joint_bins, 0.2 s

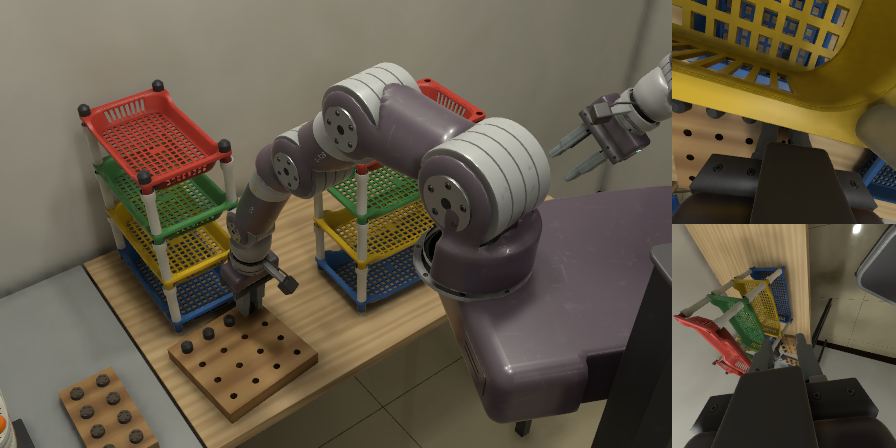R joints 2 -9 78 92 93 31 -29, 391 -88 345, 32 50 -81, -78 -34 -53, 35. L joints 32 87 37 25 0 21 0, 470 442 46, 15 9 -98, 53 -85 0, 19. Torso joints 946. Base. Camera -505 431 1037, 76 -12 -64, -17 -98 -2

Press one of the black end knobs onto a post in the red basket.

128 128 128 128 128 128 128 94 128 110 140 138 128 124 129 0 128 128 128 128
